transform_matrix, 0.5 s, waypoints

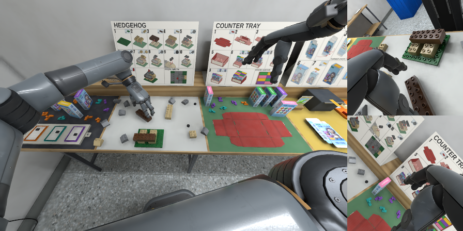R 400 -377 305, 0 0 -100, 100 1 0, 96, tips 17 -13 122, 29 106 123, 6 107 125, -18 107 121. L 553 41 59, -1 1 -100, 78 63 0, 96, tips 17 13 122, 29 -102 125, 6 -107 125, -13 -40 67. Head -14 51. Camera 124 -19 500, 61 -15 -77, -24 -97 0
right matrix: -0.010 1.000 -0.004 0.400 1.000 0.010 0.002 -0.377 0.002 -0.004 -1.000 0.305; gripper: 0.096; thumb: 0.017 -0.013 0.122; index: 0.029 0.106 0.123; middle: 0.006 0.107 0.125; ring: -0.018 0.107 0.121
left matrix: -0.630 0.777 -0.005 0.553 0.777 0.630 0.005 0.041 0.007 -0.001 -1.000 0.059; gripper: 0.096; thumb: 0.017 0.013 0.122; index: 0.029 -0.102 0.125; middle: 0.006 -0.107 0.125; ring: -0.013 -0.040 0.067
head: -0.246 0.884

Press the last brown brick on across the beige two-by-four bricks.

right matrix: -0.010 1.000 0.000 0.400 1.000 0.010 0.000 -0.377 0.000 0.000 -1.000 0.306
left matrix: -0.629 0.778 -0.003 0.554 0.778 0.629 0.006 0.045 0.006 0.001 -1.000 0.039; index: 0.029 -0.106 0.123
head: -0.235 0.884
